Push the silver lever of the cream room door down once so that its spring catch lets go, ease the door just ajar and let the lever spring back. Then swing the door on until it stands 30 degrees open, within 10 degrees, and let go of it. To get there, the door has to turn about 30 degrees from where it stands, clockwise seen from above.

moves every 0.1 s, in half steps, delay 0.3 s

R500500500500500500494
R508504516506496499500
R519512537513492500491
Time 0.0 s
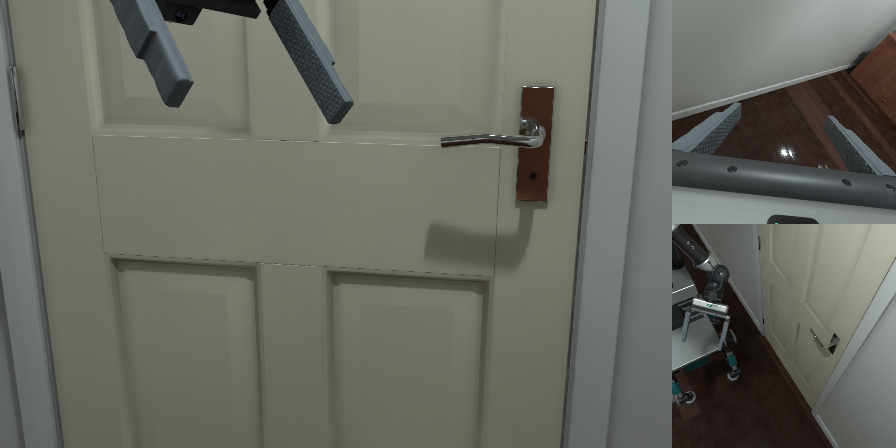C518 R489523396541561432426479437128e403419414

R534520567523486500500
R547528589532480502490
R553530604537476501500
R556530611540474501490
R556530614540474501500
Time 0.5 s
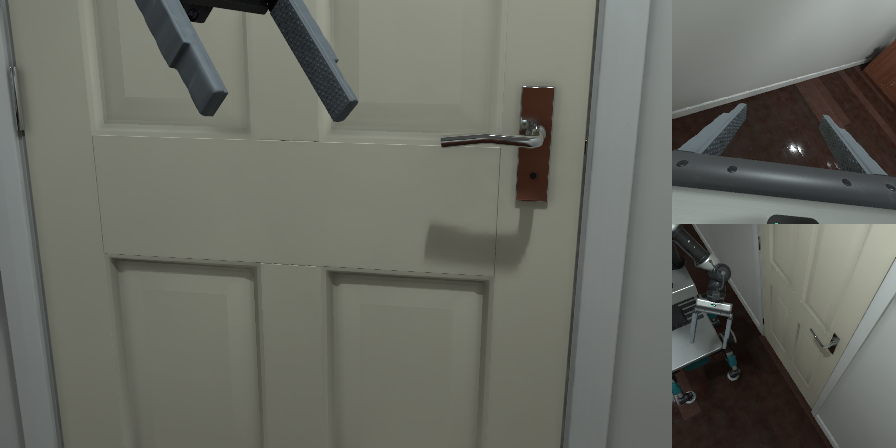C518 R494526405545568442430486430103e404420414

R557530612540474501491
R556530614540474501500
R556528614540474501490
R555528616541474499500
R556526614541474499490
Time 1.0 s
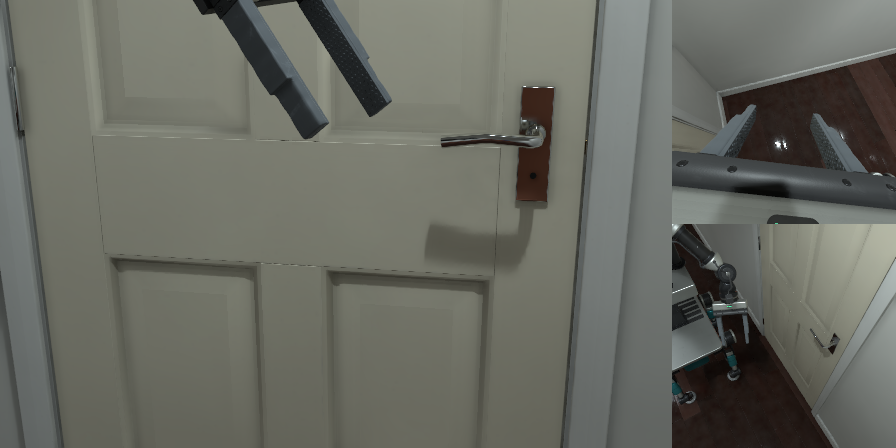C518 R505532427552580470443506418084e407421414

R553526614543474500500
R553524614542474502491
R553524614540474501500
R552524613540474501495
R552524613541474499500
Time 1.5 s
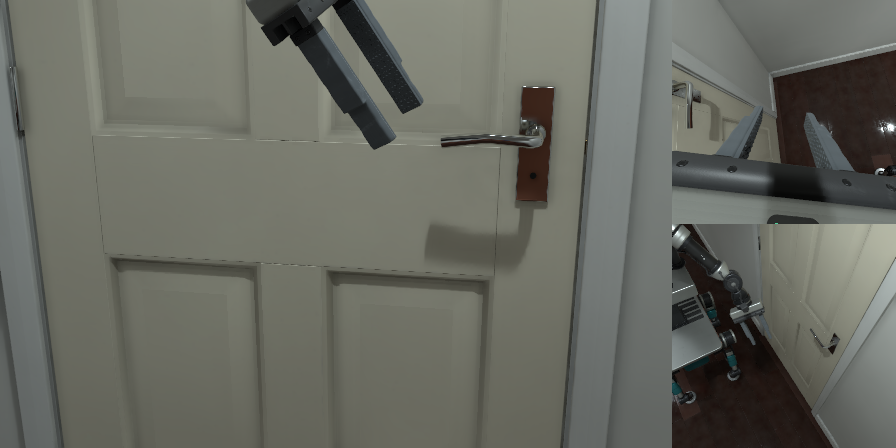C518 R518538454554584508461534414055e419426411

R550524612543476500500
R552522613541474499500
R549520613540474501500
R546518604538476499500
R542514590536480500500
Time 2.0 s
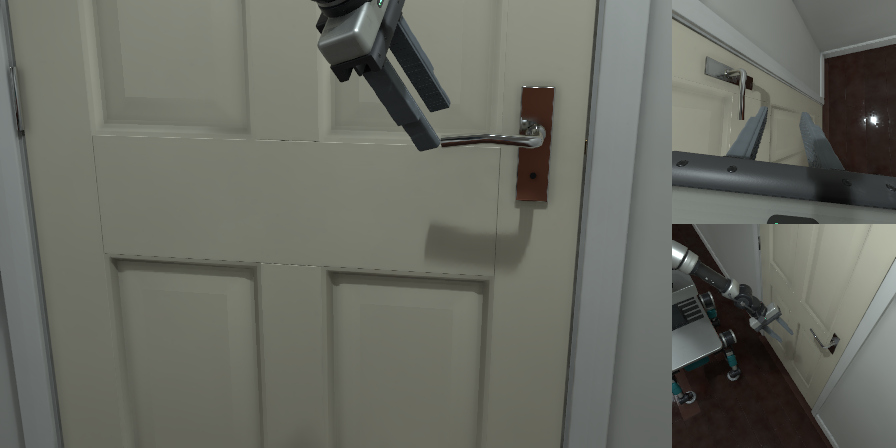C518 R528543477550577539475556421050e434437404

R533510568528484499500
R523506548520488500500
R514506528513492500500
hold
hold
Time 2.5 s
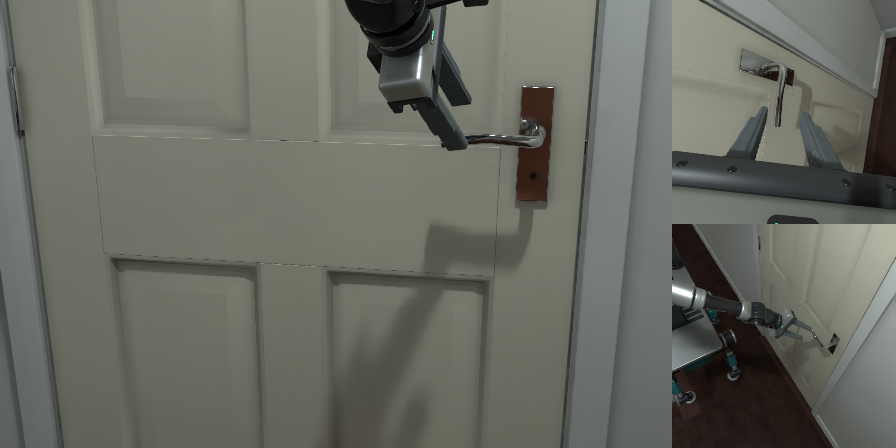C518 R538547497541564565486575435050e456466390

hold
R499500502
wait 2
R511518519
R524536538
R531552554
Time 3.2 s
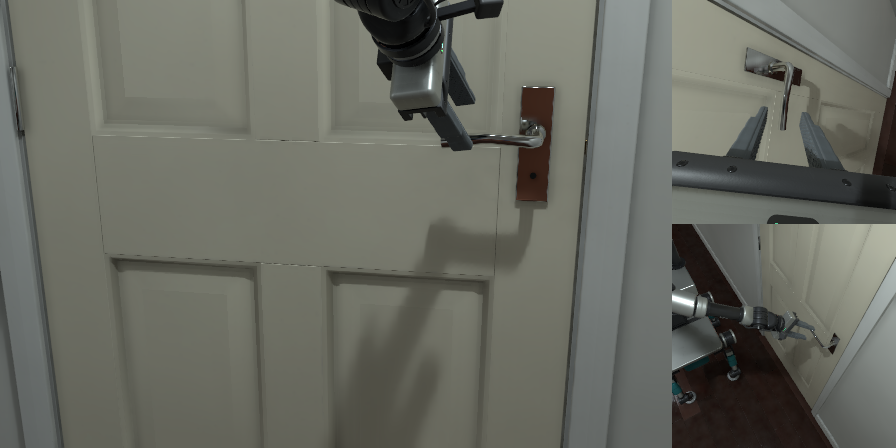C518 R539547499540562567488577437050e457470389

R533552556
R529542545
R522532534
hold
R505506506
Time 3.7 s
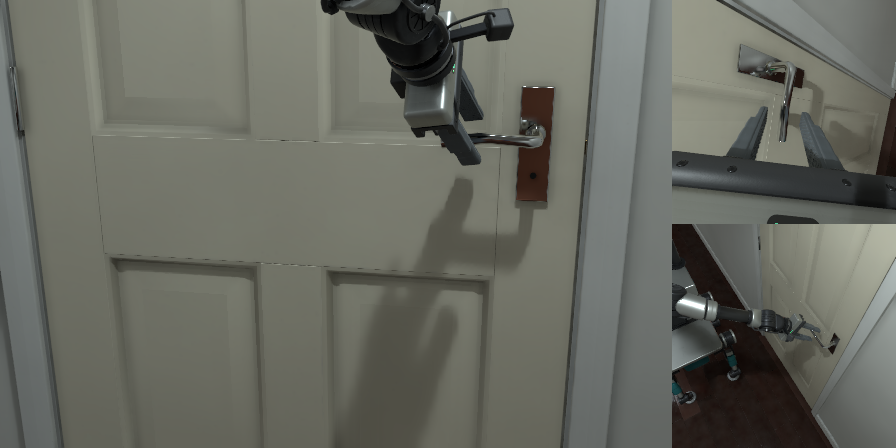C518 R543554507540562567488577437050e461479397

hold
R500500500500502500460
R500500500500500500460
R499500502500500500460
R500500500500500500473
